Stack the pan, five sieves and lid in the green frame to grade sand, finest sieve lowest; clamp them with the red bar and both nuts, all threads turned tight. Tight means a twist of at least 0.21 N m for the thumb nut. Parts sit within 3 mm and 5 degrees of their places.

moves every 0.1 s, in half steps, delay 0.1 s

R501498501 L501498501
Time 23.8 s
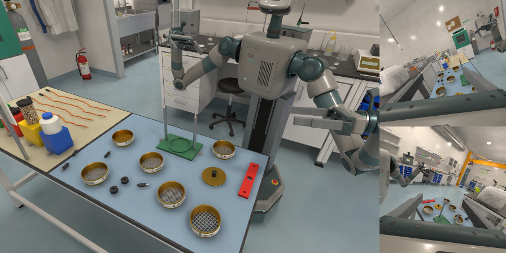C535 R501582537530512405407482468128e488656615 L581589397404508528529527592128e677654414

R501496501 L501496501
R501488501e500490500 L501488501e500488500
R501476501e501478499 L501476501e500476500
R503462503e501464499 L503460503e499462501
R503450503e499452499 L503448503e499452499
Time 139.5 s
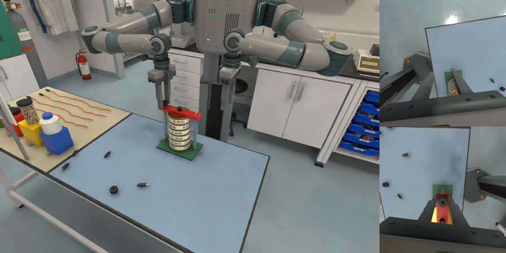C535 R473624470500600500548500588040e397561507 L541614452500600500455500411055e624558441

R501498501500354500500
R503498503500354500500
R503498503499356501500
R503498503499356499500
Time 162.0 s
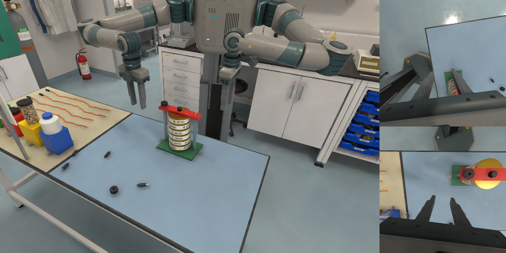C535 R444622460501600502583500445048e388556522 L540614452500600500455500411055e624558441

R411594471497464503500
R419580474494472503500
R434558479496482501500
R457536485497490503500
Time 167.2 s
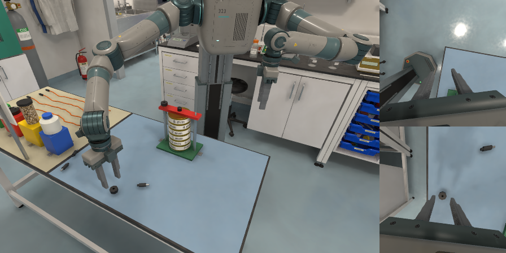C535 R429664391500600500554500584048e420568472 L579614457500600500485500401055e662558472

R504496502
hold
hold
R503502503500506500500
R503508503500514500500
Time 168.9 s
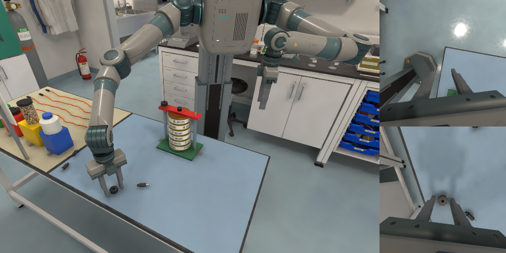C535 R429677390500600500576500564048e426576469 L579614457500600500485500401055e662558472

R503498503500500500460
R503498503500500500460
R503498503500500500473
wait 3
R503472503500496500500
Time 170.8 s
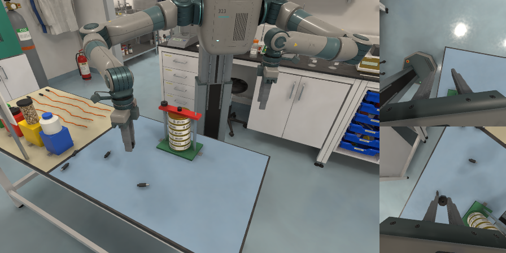C535 R449632408499600499501501600027e406553482 L579614457500600500485501401055e662558472

R590402572503392500500
R593408575503386500500e506472486
R596412575503382500500e512472478
R599418578503380500500e518476472
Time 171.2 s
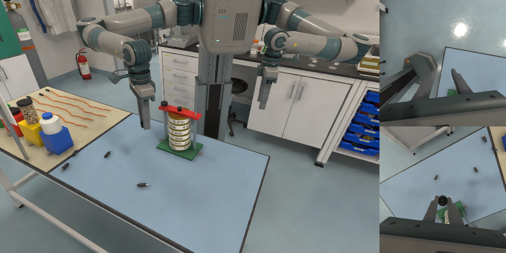C535 R463615419500600499445501583027e405548483 L579614457500600500485500401055e662558472

R603428579503380500500e524480464
R610442581503380500500
R615458581503380500500
R622478583503382500500
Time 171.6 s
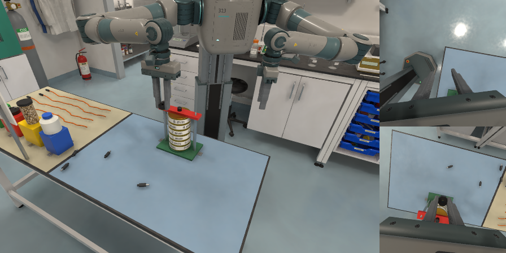C535 R479603432500600499405500530027e408544478 L579614457500600500485501401055e662558472

R624496582501386499500
R619520576501394499500
R606540568501404499500
R580562551501424499500
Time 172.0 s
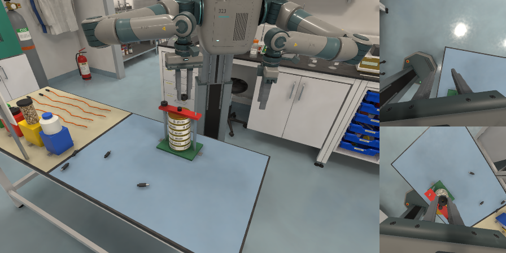C535 R498602445500600499406499466027e418546468 L579614457500600500485500401055e662558472

R554574535501444499500e536542475
R526572519501468499500
R511560509
R504538504
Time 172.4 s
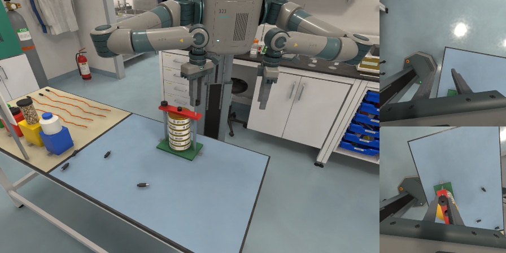C535 R509613451500600500425500434027e425553462 L579614457500600500485500401055e661558472

hold
hold
hold
hold
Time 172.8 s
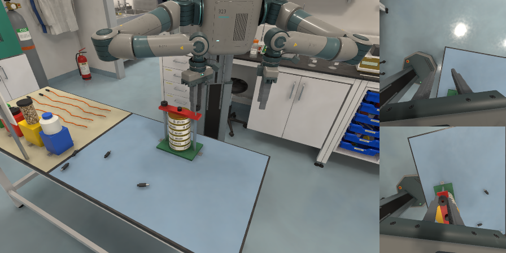C535 R509618451500600500426501432027e425555463 L579614457500600500485500401055e661558472

R497506503
R494512503
R494518503
R499518501
R501518501
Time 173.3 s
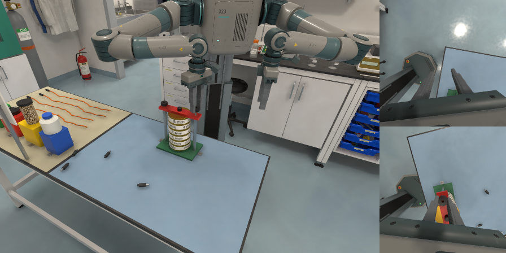C535 R508620451500600500426501432027e424556463 L579614457500600500485500401055e662558472

R503514503
R501510501
hold
hold
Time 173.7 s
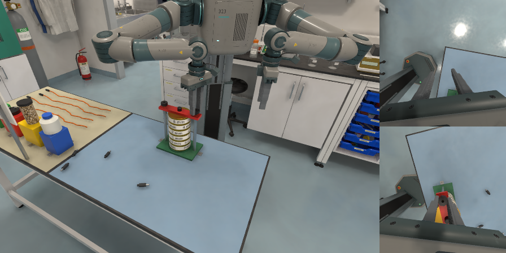C535 R508623452500600500426500432027e425558464 L579614457500600500485500401055e662558472

R501502501500546500500
R501502501500592500500
R501502501500630500500
R500502500500642500500
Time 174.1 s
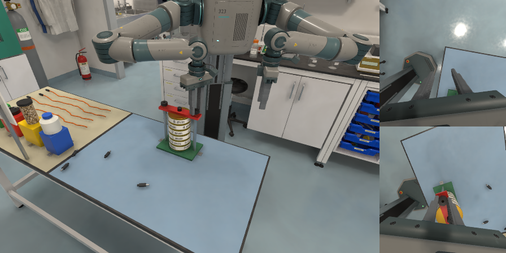C535 R508623452500600500414501448027e424558464 L579614457500600500485500401055e662558472

R500502500500646500500
R500502500500648500500
R500502500500648500500
R500502500500648500500
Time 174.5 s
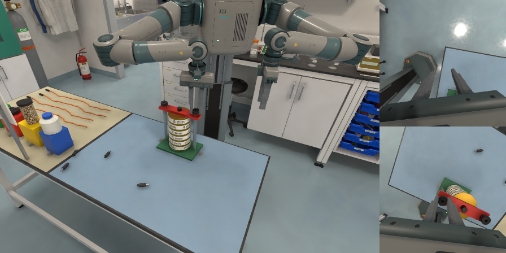C535 R509623452501600500404500527027e425561465 L579614457500600500485500401055e662558472

R499502499500648500500
R497502500500648500500e506514503
R497502500500648500500
R497502500500648500500
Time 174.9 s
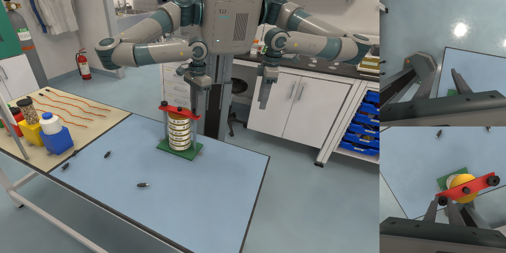C535 R509623452500600500456500590027e425565465 L579614457500600500485500401055e662558472

R497502503500648500500
R497502503500648500500
R497502503501646501500
R497502503501646501500
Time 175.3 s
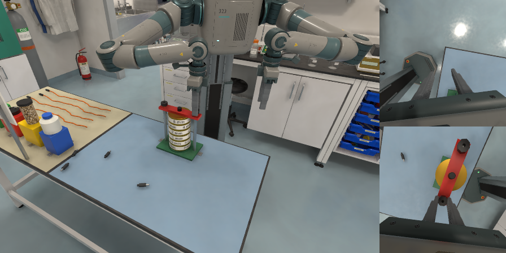C535 R509623451500600500537500593027e426567466 L579614457500600500485500401055e662558472

R498502504501646501500
R498502504500648500500
R498502504500648500500
R498502504500648500500
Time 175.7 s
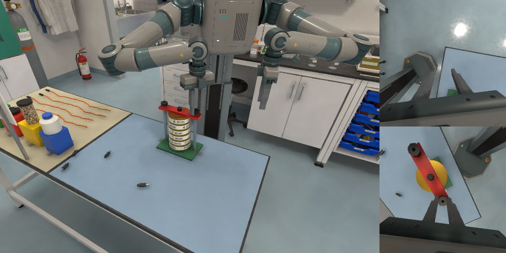C535 R509623451500600500594500535027e427571467 L579614457500600500485500401055e662558472

R500502506500648500500e507522505
R500502506500646500500
R500502506501634499500e497486497
R501502504501618499500e490466493
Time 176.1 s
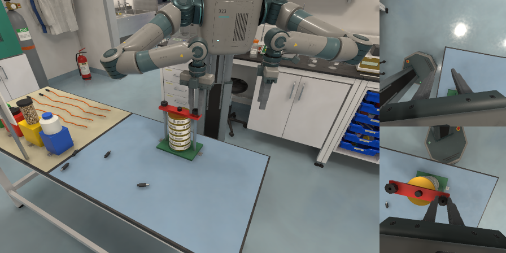C535 R508623451500600500588500453027e428575468 L579614457500600500485500401055e662558472

R501502504501580499500
R501502504500544500500
hold
hold
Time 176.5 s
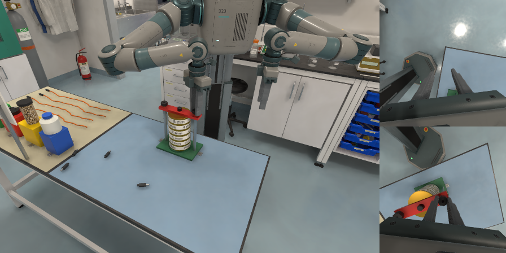C535 R508623451500600500553500415027e427570467 L579614457500600500485500401055e661558472

hold
hold
R501502504501454499513
R501502504501406499500
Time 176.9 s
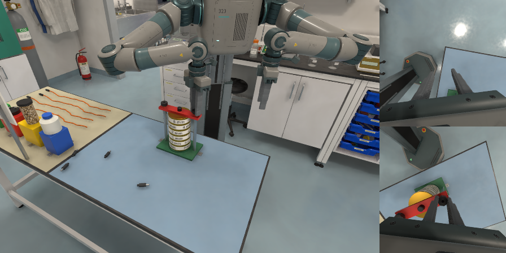C535 R508623451500600500552500414030e427570467 L579614457500600500485500401055e661558472

R501500501500370500500e499478493
R501498501500358500500
R503498503500356500500
R501498504500354500500
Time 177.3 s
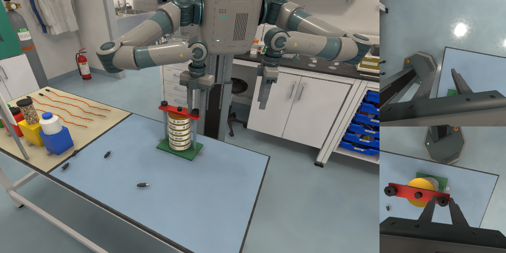C535 R508623451500600500595500468040e426568466 L579614457500600500485500401055e662558472

R501498504500354500500
R500498503500354500500
R501498501500354500500
R501498501500354500500e499478493
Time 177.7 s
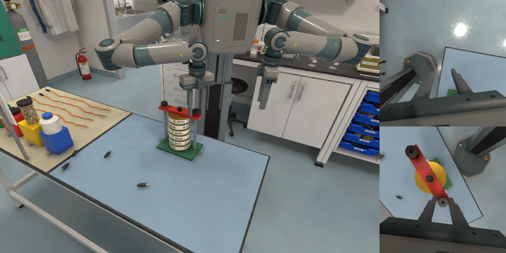C535 R508623452500600500587500549040e425565465 L579614457500600500485500401055e662558472

R501498501500354500500
R501496501499356499500
R503498503500356500500
R503498503500354500500
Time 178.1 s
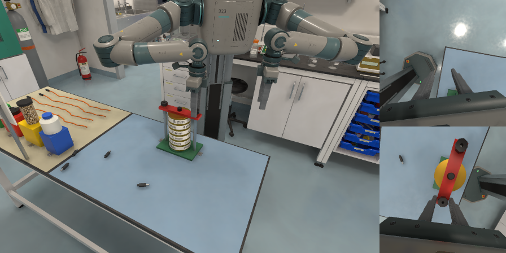C535 R508623451500600500522500598040e425561464 L579614457500600500485500401055e662558472

R500498503500354500500
R501498501499354499500
R500498503499354499500e497478497
R501498504499354499500
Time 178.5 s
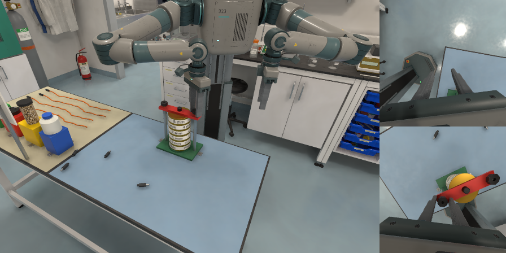C535 R508623451500600500442500581040e425559464 L579614457500600500485500401055e662558472

R500498503500354500500
R503498503500354500500
R501498501500354500500
R501498501500360500500
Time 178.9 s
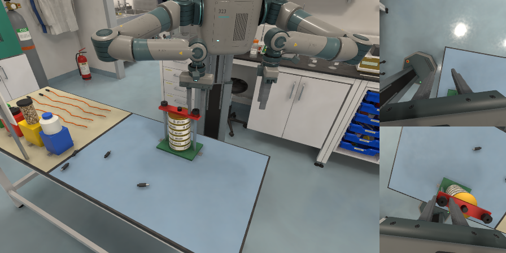C535 R508623452500600500401500511040e424556463 L579614457500600500485500401055e662558472

R501498501500390500500
R503498503500426500500
R503496503499460499500
hold
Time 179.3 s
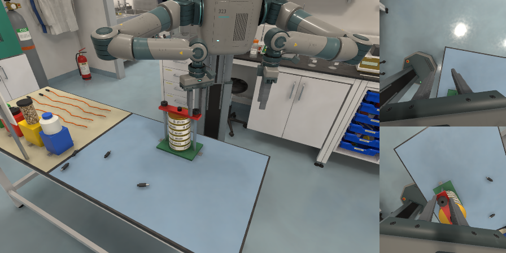C535 R508623451500600501412500453040e425554463 L579614457500600500485500401055e662558472

hold
R501498501500500500460
hold
hold
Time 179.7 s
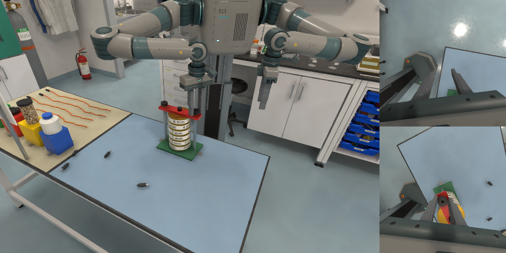C535 R509623452501600500414501449027e424554463 L579614457500600500485500401055e662558472

hold
R501498501500508500500
R501500501500544500500
R501500501500588500500e503506500
R501500501500622500500
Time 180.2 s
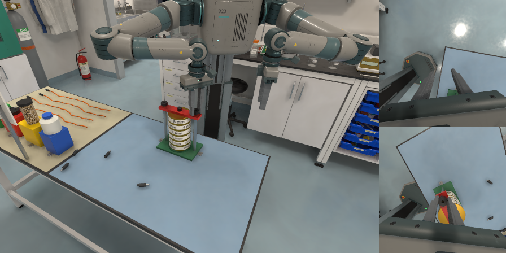C535 R509623452501600500411501454027e424554463 L579614457500600500485500401055e662558472

R501500501500638500500
R500500500500644500500
R499500501500646500500
R499500501500646500500
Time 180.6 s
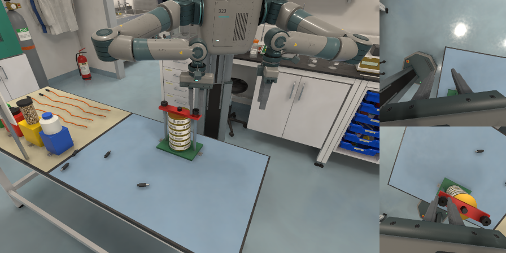C535 R509623452501600500403501526027e424556464 L579614457500600500485500401055e662558472

R499500501501646501500e503514500
R499500501501646501500
R499500501500646500500
R499500501500646500500
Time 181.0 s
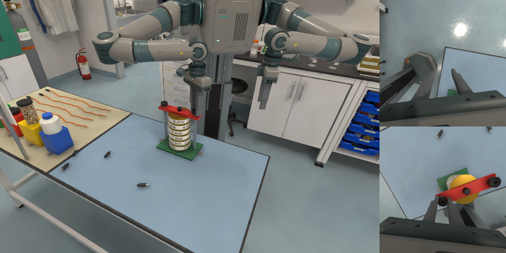C535 R509623451500600500454501589027e425559464 L579614457500600500485500401055e662558472

R499500501500646500500
R499500501500646500500
R499500501500646500500
R500500503500646500500e504514502
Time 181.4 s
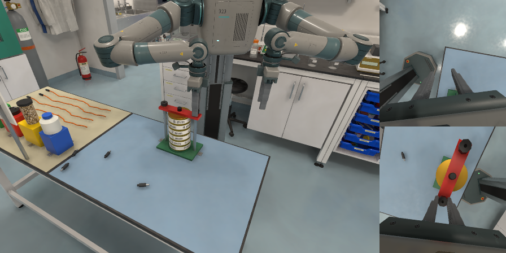C535 R509623451500600499535501594027e425562465 L579614457500600500485500401055e662558472

R498500504500646500500
R498500504500646500500
R498500504500646500500
R500500503500646500500
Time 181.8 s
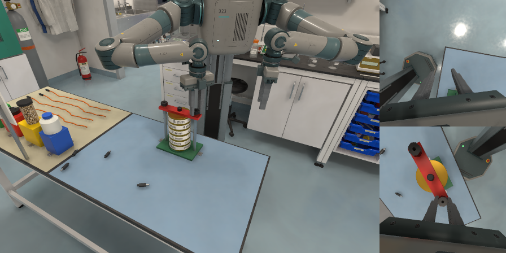C535 R509623451500600500593500536027e426565465 L579614457500600500485500401055e662558472

R500500503500638500500
R500500503500600500500
hold
R500500503500520500500
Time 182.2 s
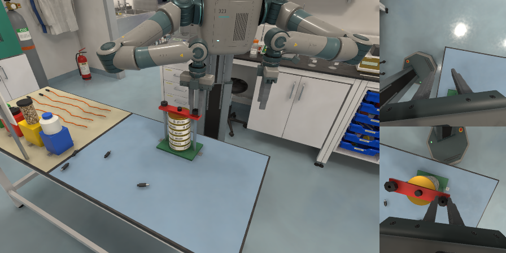C535 R509623451500600500592500461027e426568466 L579614457500600500485500401055e662558472

hold
hold
hold
R500500503500454500513
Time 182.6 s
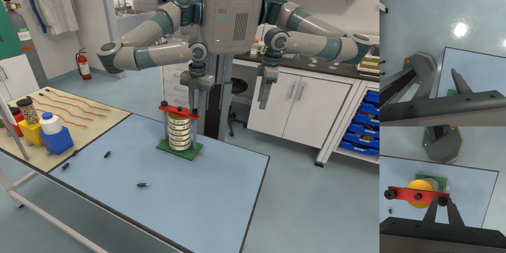C535 R509623451500600500588500453027e426569466 L579614457500600500485500401055e662558472

R500500503500406500500
R500498503500368500500e496474493
R501496504500356500500
R503496503500356500500
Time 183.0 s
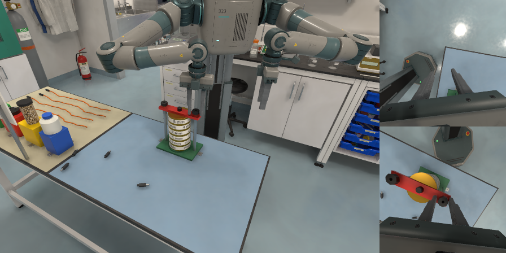C535 R508624451500600500600500491040e426567466 L579614457500600500485500401055e662558472

R503498503500354500500
R501498501500354500500
R501498501500354500500
R500498503500354500500
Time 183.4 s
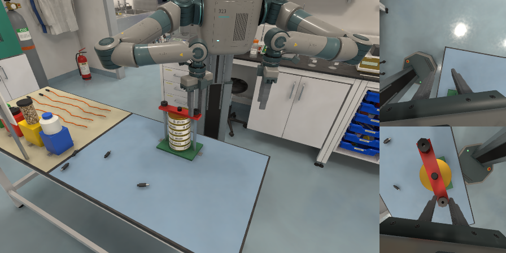C535 R508624451500600500573500568040e425563465 L579614457500600500485500401055e662558472

R500498503500354500500
R501498501500354500500
R501498501500356500500e502478493
R503498503500356500500
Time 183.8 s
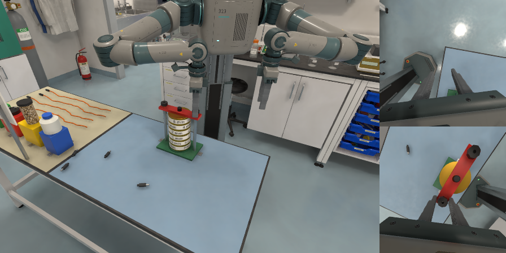C535 R508624451500600500498500600040e425561464 L579614457500600500485500401055e662558472

R501498501499354499500
R503498503499354499500
R500498503500354500500
R501496504500354500500
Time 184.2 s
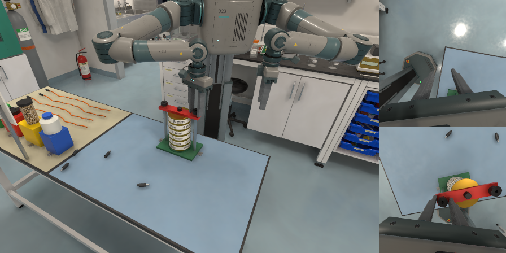C535 R508624451500600500425500566040e424558464 L579614457500600500485500401055e662558472

R501498504500360500500
R503498503500384500500
R501498501500414500500
R501498501500450500500
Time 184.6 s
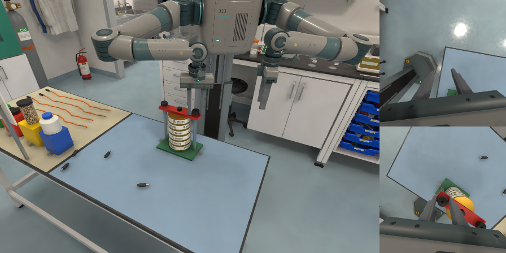C535 R508624452500600500400500493040e424555463 L579614457500600500485500401055e662558472

hold
hold
R500498503500498500460
hold
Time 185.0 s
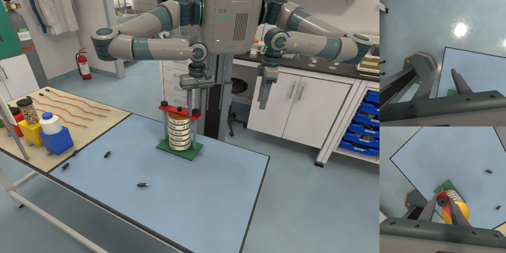C535 R508624451500600500404500471040e425555463 L579614457500600500485500401055e662558472

hold
R500498503
R500498503500508500500
R500498503500546500500e501498499
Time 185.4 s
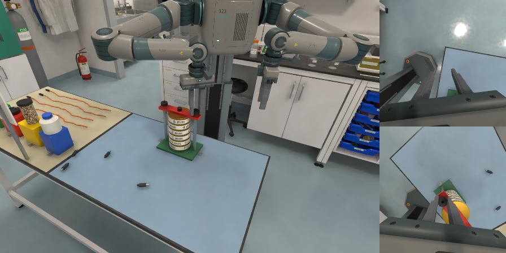C535 R509624451500600500404500470027e424555463 L579614457500600500485500401055e662558472

R500498503500588500500
R500498503500622500500
R500498503499638501500
R500498503499644501500
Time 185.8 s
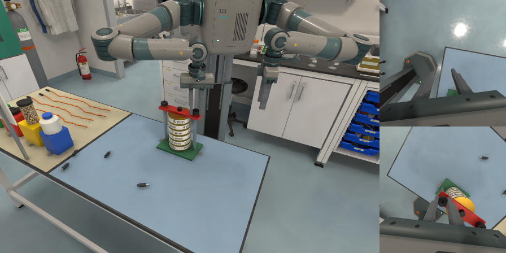C535 R509624451501600500400500509027e424555463 L579614457500600500485500401055e662558472

R500498503500646500500
R500498503500646500500
R500498503500646500500
R500498503500646500500e506512500
